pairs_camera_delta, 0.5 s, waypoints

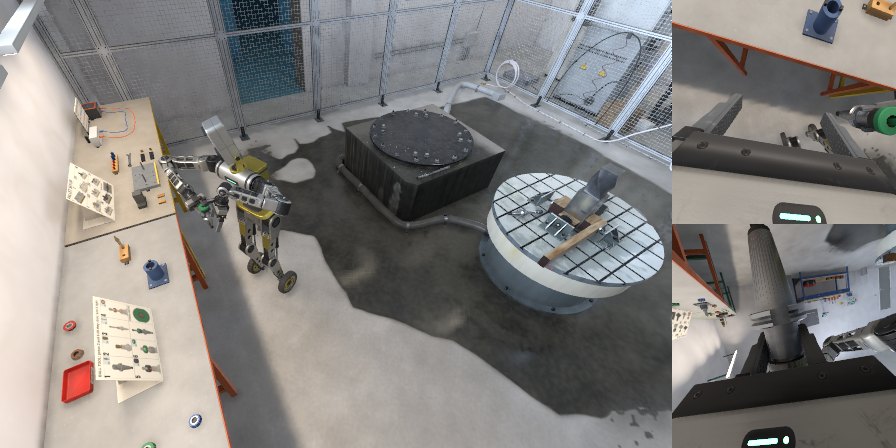R -757 -65 1817, 73 66 -18, 63 -56 54, 39. L -632 -9 1623, -41 77 49, -49 -64 59, 110. Base. Camera 1570, 1 -68 -73

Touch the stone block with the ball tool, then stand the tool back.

R: position x=-2 y=-1 z=-3 rotation rx=+0.2 ry=+0.3 rz=-0.1 grip=-39 | L: position x=-1 y=+2 z=+0 rotation rx=+0.0 ry=+0.0 rz=+0.0 grip=+1 | base forward=+103 left=-4 turn_left=-4.4
